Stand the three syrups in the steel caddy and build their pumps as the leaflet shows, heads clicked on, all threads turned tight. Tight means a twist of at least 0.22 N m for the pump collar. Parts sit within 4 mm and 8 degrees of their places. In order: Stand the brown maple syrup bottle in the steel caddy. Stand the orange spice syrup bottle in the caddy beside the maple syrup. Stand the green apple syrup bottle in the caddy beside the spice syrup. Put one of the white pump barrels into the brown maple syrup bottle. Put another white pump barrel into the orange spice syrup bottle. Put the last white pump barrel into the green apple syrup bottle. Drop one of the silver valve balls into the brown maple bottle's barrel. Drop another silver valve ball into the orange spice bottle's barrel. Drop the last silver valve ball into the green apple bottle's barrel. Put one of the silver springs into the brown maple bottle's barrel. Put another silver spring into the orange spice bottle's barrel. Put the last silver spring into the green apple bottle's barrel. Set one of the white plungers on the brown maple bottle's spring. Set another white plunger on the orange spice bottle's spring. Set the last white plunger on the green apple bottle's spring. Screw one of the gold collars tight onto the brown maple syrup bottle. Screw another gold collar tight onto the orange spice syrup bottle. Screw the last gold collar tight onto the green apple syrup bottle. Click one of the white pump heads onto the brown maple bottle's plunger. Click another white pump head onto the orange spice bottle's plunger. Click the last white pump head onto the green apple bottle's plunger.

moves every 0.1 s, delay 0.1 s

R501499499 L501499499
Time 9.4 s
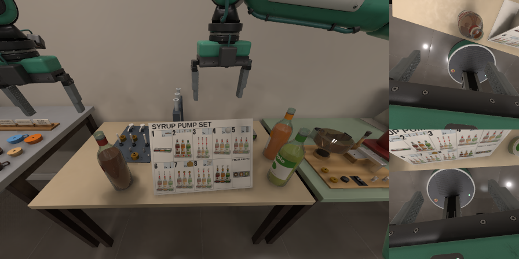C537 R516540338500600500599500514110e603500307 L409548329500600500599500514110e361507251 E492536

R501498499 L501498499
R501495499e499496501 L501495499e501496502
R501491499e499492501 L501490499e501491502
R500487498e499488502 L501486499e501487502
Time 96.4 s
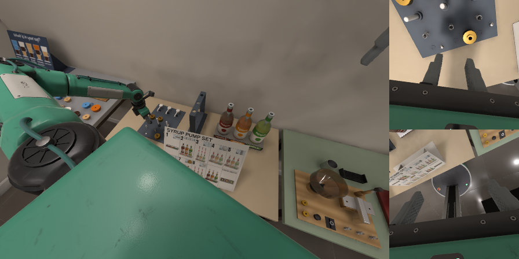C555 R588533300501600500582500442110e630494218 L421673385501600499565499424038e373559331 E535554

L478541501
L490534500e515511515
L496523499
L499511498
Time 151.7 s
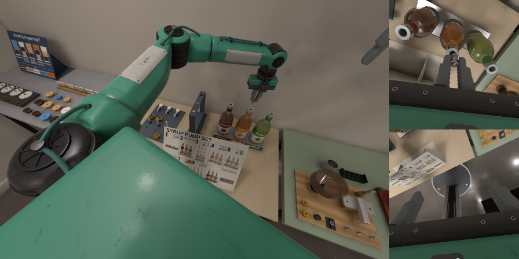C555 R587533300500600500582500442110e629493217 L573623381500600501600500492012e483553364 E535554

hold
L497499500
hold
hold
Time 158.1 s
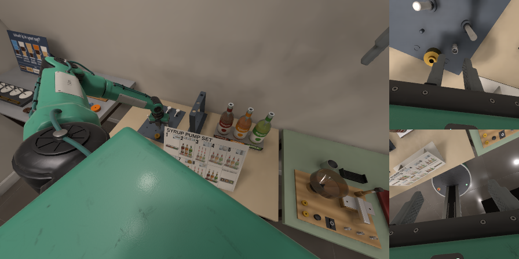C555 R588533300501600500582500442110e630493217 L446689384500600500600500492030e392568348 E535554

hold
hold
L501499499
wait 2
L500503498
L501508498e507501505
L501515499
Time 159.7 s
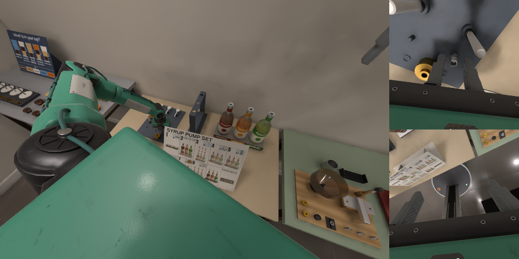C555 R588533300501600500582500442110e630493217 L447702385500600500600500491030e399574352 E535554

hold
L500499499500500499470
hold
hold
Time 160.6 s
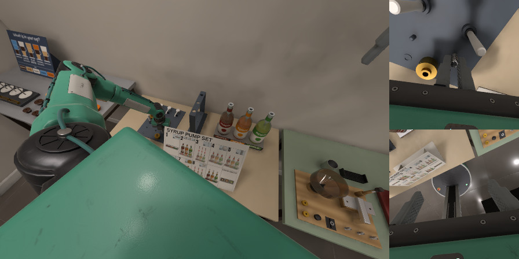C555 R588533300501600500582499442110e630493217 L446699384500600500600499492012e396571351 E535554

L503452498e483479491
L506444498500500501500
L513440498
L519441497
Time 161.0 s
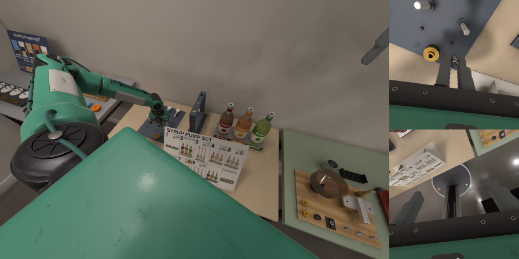C555 R588533300501600500582499442110e630493217 L449677384500600500600500492012e387563345 E535554

L526445497
L532449497
L540453496
L547459495e522492519
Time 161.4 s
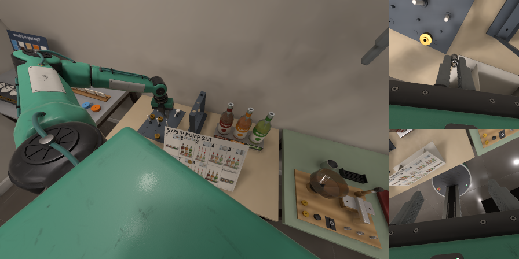C555 R588533300501600500582499442110e630493218 L461654384500600500600500492012e388559346 E535554

L550466494e530490524
L554471494
L557477494
L558483494
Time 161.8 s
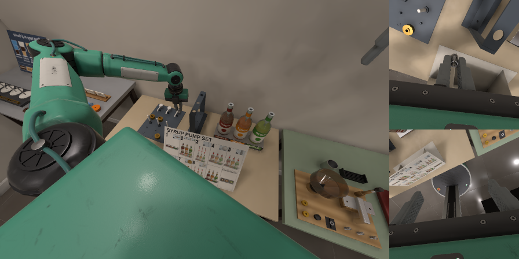C555 R588533300501600500582499442110e630493218 L484640382500600500600500492012e402556356 E535554

L559486493
L560487493e555496522
L560487494e557493519
L560487494
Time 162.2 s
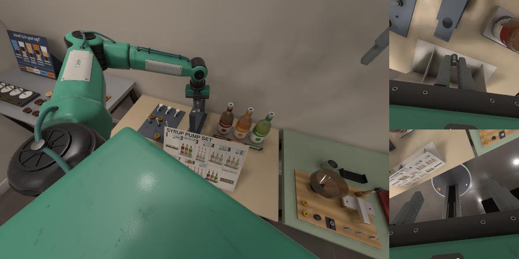C555 R588533300501600500582499442110e629493217 L510634380500600500600500492012e425554365 E535554

L559488493
L559488494
L560488494
L560487494e561498501
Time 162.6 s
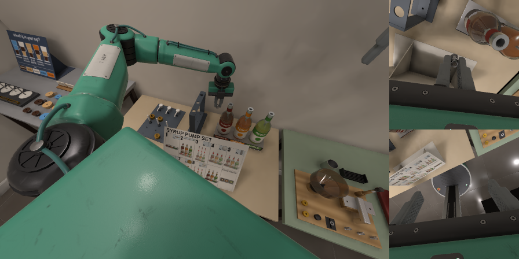C555 R587533300501600500582499442110e629493217 L536629378500600500600500492012e449553369 E535554

L559488494e560496497
L559488493e560497493
L558488494e559500489
Re501500503 L559486495e560501485
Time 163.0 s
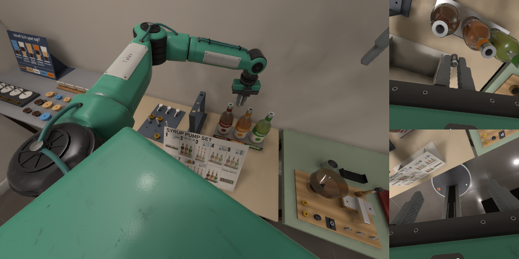C555 R587532300500600500582500442110e629493217 L562624376500600500600500492012e475551366 E535554

L558488494e559503481
L557489494e560504476
L551493495e557504473
L541497496
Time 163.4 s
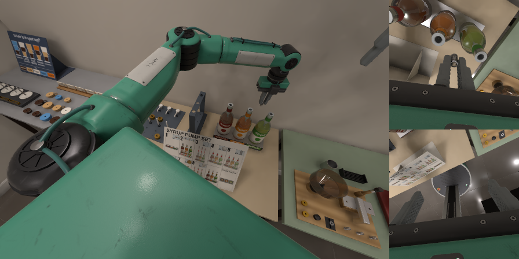C555 R587533300501600500582500442110e629494217 L588620374500600500600500492012e500552356 E535554

L526502498
L512508500
L502510501
hold
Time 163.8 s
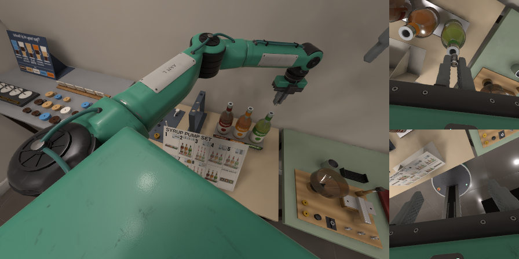C555 R587532300500600500582500442110e628493217 L598621373500600500600500492012e508554351 E535554

hold
hold
L498499499
L497502496
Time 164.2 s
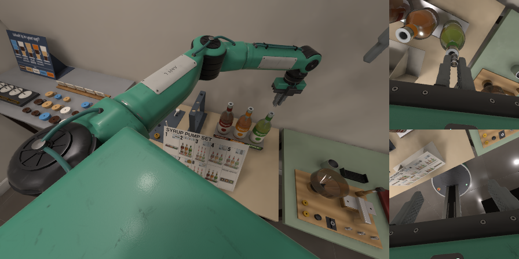C555 R587532300500600500582500442110e629493217 L598622373500600500600500492012e508555351 E535554

L496506490
L495511490
L497515494
L498516498499500500500
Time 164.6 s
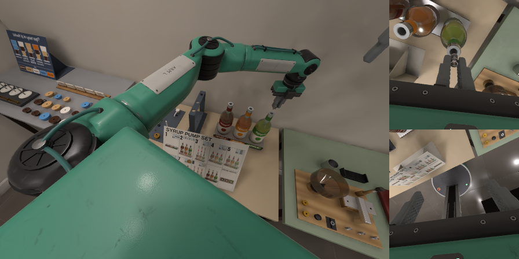C555 R587532300500600500582500442110e629493217 L597625370500600501600500492012e507557352 E535554

L499512499
L499508500
L499507499
L498507499
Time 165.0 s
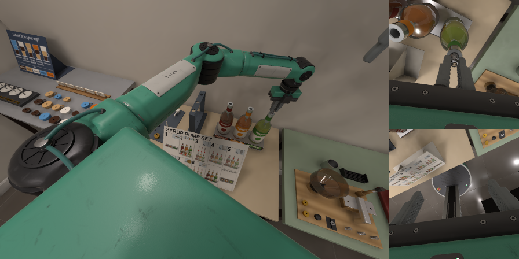C555 R587532300500600500582500442110e629493217 L598631370500600500600500492012e508560352 E535554

L498506499
L498504500
hold
L499499499
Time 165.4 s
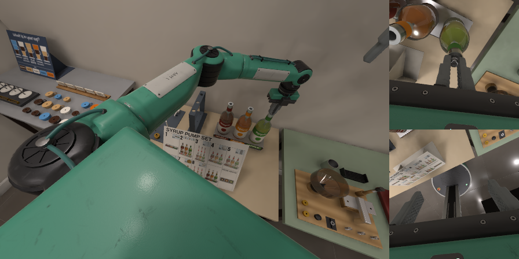C555 R587532300500600500582500442110e629493217 L597634370500600500600500492012e508561352 E535554

hold
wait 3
L497499500
hold
L497499499
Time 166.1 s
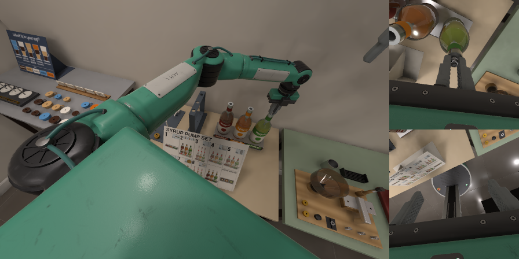C555 R587532300500600500582500442110e629493217 L597634370500600500600500492012e507561352 E535554

hold
hold
hold
hold
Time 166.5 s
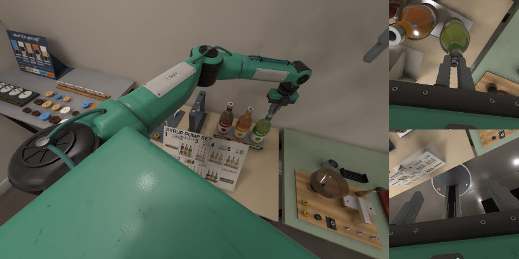C555 R587532300500600500582500442110e629493217 L597634370500600500600500492012e507561352 E535554

L498499500500500500516
hold
hold
hold
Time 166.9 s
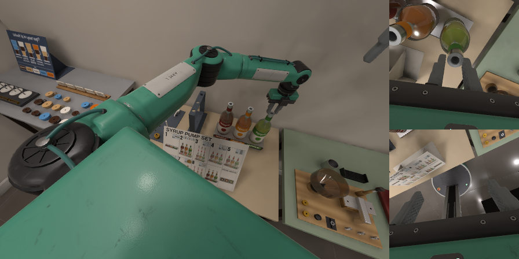C555 R587532300500600500582500442110e629493217 L597634370500600500600500492028e507561352 E535554

L498498499
L498492499
L496487499
L488487497e490489506
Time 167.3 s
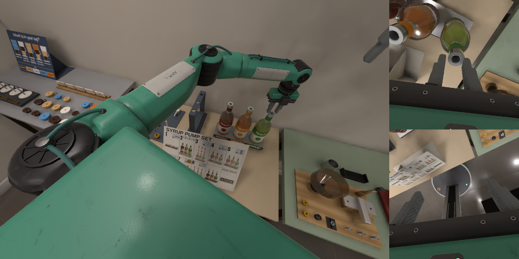C555 R587532300500600500582500442110e628493217 L596631370500600500600500492028e506560353 E535554

Re500501503 L477491496
L462499495e465495520
L450509493e456498523
L444510492
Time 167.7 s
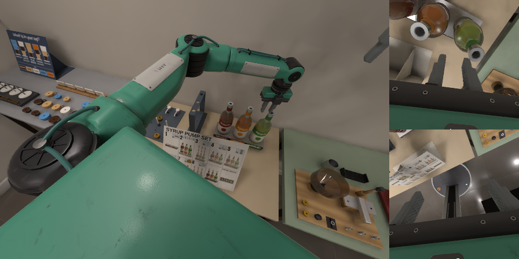C555 R587531300500600500582500442110e628493217 L582630368500600500600500492028e491555361 E535554

L441513491
L441513491
L441514490
L440514490e450501508
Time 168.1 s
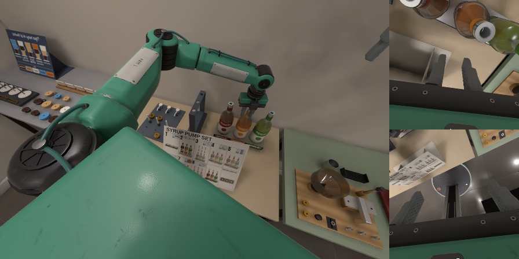C555 R587531300500600500582500442110e629493217 L557636364501600500600499492028e467556368 E535554

L441513491e450499505
L440514491
L442514491
L442513493
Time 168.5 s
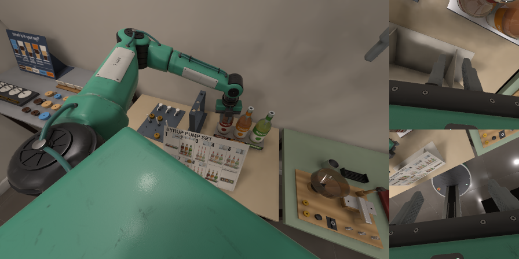C555 R587531300500600500582500442110e629493217 L532642360501600500600499492028e444557369 E535554

L441514496e450502493
L441515500
L442514504
L442514508
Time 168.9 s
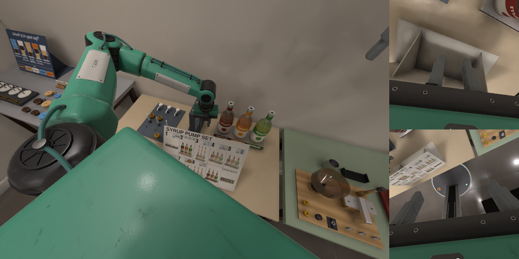C555 R588531300500600500582500442110e629493217 L506649360501600500600499492028e420558364 E535554

L443514513e454500481
L446514518
L447515522
L449515526
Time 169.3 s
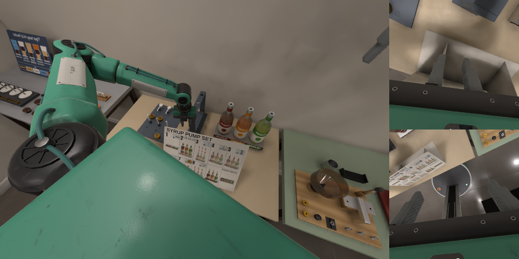C555 R588532300501600500582500442110e630493218 L482657368500600499600500492028e400560355 E535554

L451513529501500500500
L452513531
L453512533
L453513533
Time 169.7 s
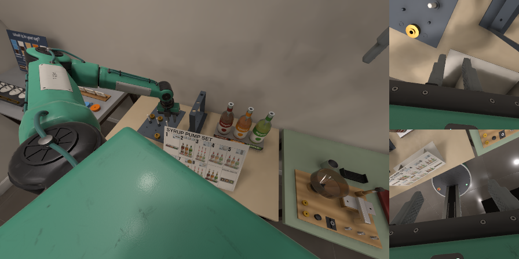C555 R588532300501600500582500442110e630493218 L460663382500600499600499491028e389561346 E535554

L453513533e491499493
L453513533e495498496
L453512534
L452513533501499500500
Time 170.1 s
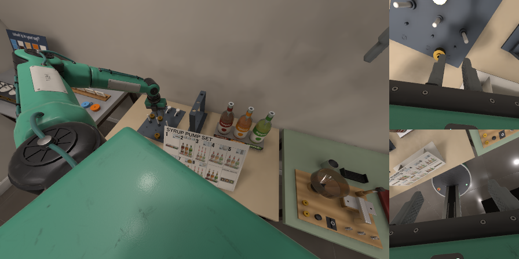C555 R588532300501600500582500442110e630493217 L439669397501600499600499492028e385560343 E535554

L454513532
L458511530
L464509525501500501500
L475506517
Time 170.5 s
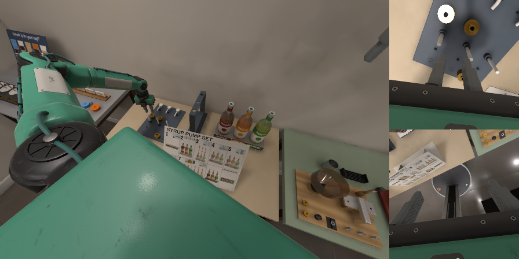C555 R588532300501600500582499442110e630493217 L421675410501600499600499492028e386563344 E535554

L484503510
L493500504
hold
hold
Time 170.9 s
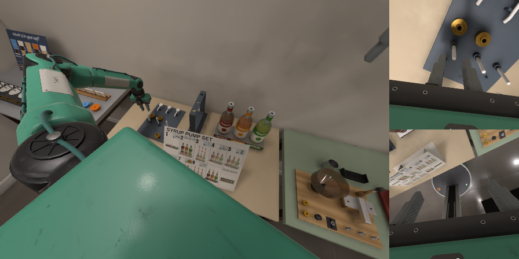C555 R588532300501600500582500442110e630493217 L416676413500600500600500492028e387564345 E535554

hold
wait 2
L501499498
L502499498
hold
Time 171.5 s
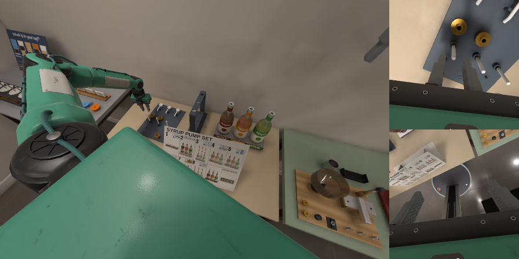C555 R588532300501600500582500442110e630493217 L417676412500600500600500492028e387564345 E535554

hold
hold
L500505493
L500512488e503500502
L500515491
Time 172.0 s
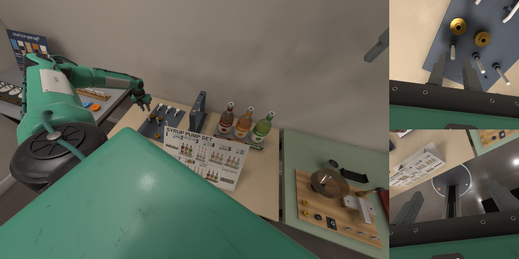C555 R588532300501600500582500442110e630493217 L416678411500600500600500492028e387564345 E535554

L501515496
L500519498
L500521499
L501522499
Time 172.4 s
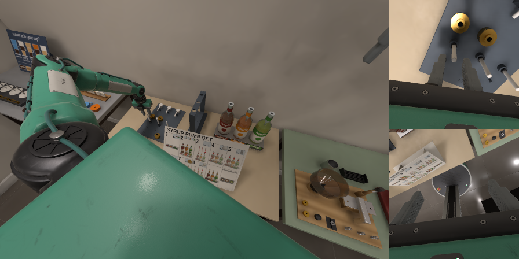C555 R588532300501600500582500442110e630493217 L417687409500600500600500492028e392568348 E535554

L501521499
L500512498
L500502498
hold
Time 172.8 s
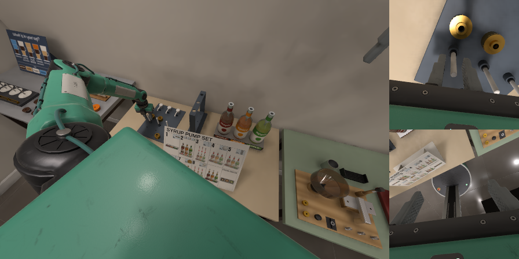C555 R588532300501600500582499442110e630493217 L417694409500600500600500492028e394571349 E535554

hold
L500499499500500500472
hold
hold
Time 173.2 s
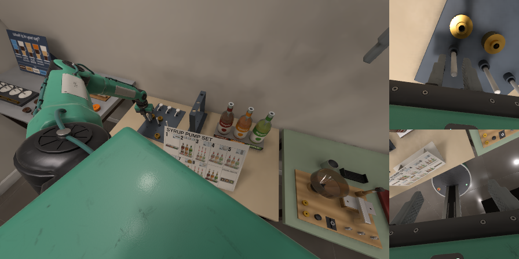C555 R588532300501600500582500442110e630493217 L417694409500600500600500492014e395571350 E535554

hold
L500497499
L500492499
L501484499
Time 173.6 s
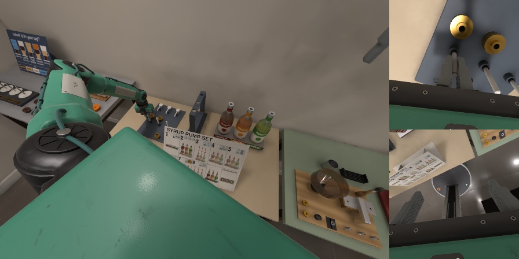C555 R588532300501600500582499442110e630493217 L416693409500600500600500492008e394571349 E535554

L501471498
L503459499
L508450498e483481489
L516446496e484482488
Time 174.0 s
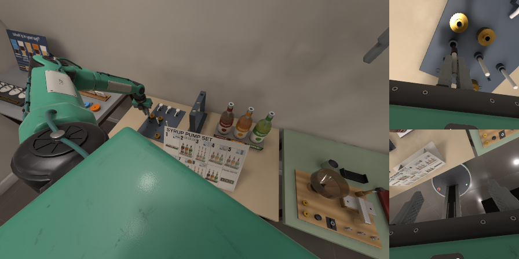C555 R588532300501600500582499442110e630493217 L418677409500600500600500492008e387563344 E535554

L525448495e488487490
L534453493e495491496
L543461492e504494505
L549468492
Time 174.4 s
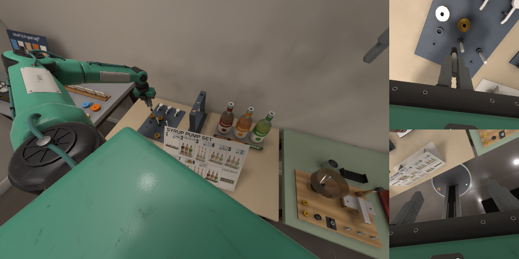C555 R588532300501600500582499442110e630493218 L433657407500600500600500492008e383558342 E535554

L552475491
L554479490
L556480490
L555481490e527494522
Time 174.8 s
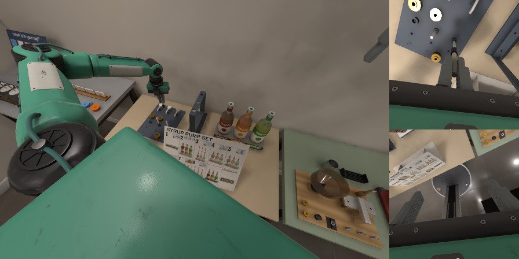C555 R588532300501600500582499442110e630493217 L456647404500600500600500492008e390557348 E535554

L555481490e531493522
L554481490e533494521
L555481490500501500500e535495521
L555480490e538493520
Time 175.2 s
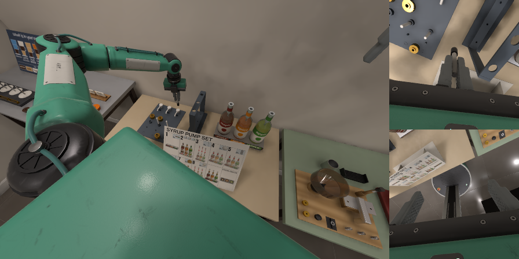C555 R588532300501600500582499442110e629493217 L480639400500600500600500492008e404554357 E535554

L555480490
L555480490
L556480490
L554482490e546492514
